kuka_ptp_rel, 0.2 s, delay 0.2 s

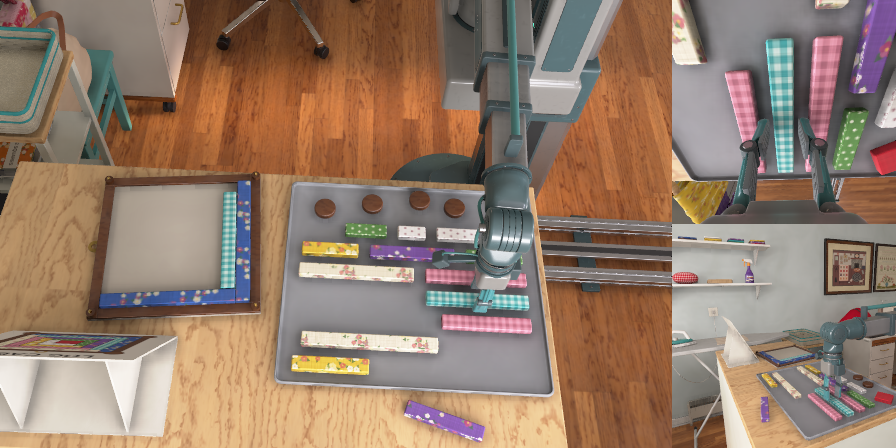R joints -86 88 85 100 0 -88 87, 90 643 35, 0 0 -100, -1 -100 0, 37. Torso joints 660. Camera 373 1256 1220, -1 -54 -84, -100 -3 3

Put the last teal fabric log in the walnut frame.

GRIP(20.7)
